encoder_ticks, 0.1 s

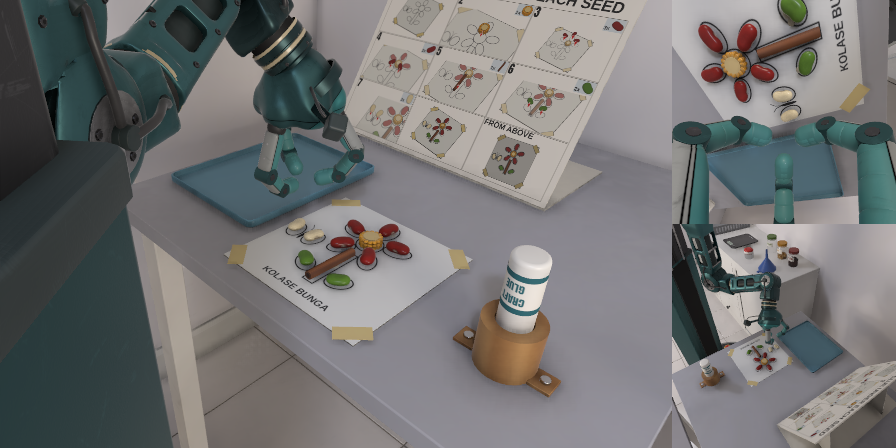R joints 10 -5 114 -39 -94 -104, 370 -120 72, 13 -2 -99, 2 100 -2, 25, tips 0 -22 136, 18 10 136, -18 10 136. Torso joints 703. Base. Camera -205 -182 366, 85 3 -52, 5 -100 3
2159,1994,3351,1600,980,863,25,0,-22,136,18,10,136,-18,10,136,703,0,0,2048

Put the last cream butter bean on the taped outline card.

2171,1957,3470,1563,998,832,25,0,-22,136,18,11,136,-18,10,136,703,0,0,2048
